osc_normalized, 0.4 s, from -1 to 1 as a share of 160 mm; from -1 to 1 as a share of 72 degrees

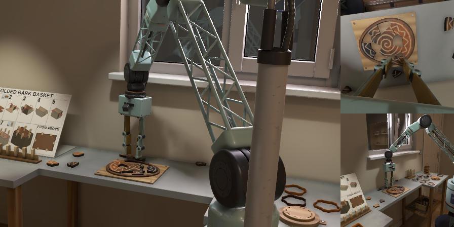R 578 -603 64, 1 -1 -100, 97 -26 1, 45. Base. Camera -64 946 586, 29 -93 -21, -95 -31 5

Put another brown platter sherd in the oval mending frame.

[-0.171, 0.004, -0.044, 0.001, 0.004, 0.218, 0.53, 0.000, 0.000, 0.000]
